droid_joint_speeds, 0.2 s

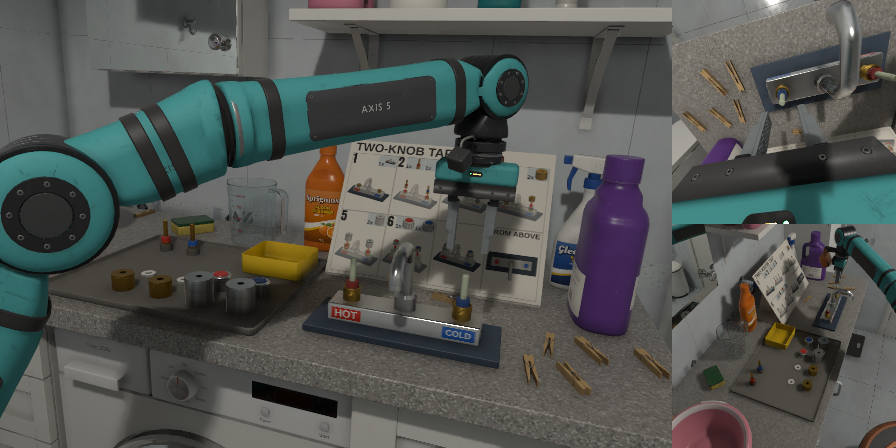R joints 40 22 59 1 99 -45, 679 -515 164, 0 1 -100, -8 100 1, 38. Camera -70 -622 381, 89 38 -26, 40 -91 4

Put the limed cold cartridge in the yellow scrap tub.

[0.00, -0.03, 0.29, 0.00, -0.26, -0.01, 0.65]
